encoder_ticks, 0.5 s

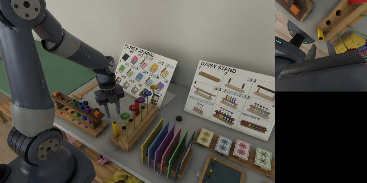R joints 1 18 115 -9 51 123, 357 -34 186, -7 -13 -99, 89 -46 0, 37. Torso joints 548. Base. Camera -59 -440 727, 67 44 -60, 54 -84 -2
2061,2257,3353,1940,2628,3443,37,548,0,0,2048

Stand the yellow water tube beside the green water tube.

2058,2266,3371,1926,2588,3350,37,548,0,0,2048
